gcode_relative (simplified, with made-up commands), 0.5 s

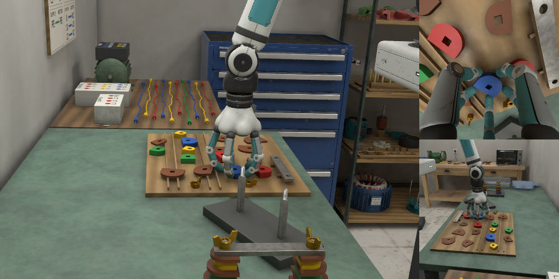R 499 -26 29, 0 0 -100, -16 99 0, 53, tips 0 -35 146, 33 -11 147, 21 28 146, -20 28 146, -33 -11 147. Base. Camera 671 1071 451, -9 -95 -31, -100 9 4

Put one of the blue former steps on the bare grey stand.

G91 G1 X-0.4 Y0.1 Z-0.4 A0.0 B0.0 C0.0 S46.7
M100 (thumb) 0.0 1.4 0.4
M100 (index) -5.3 2.2 0.0
M100 (middle) -1.7 -3.1 0.2
M100 (ring) 1.8 -1.3 -0.1
M100 (little) 5.2 1.2 0.0
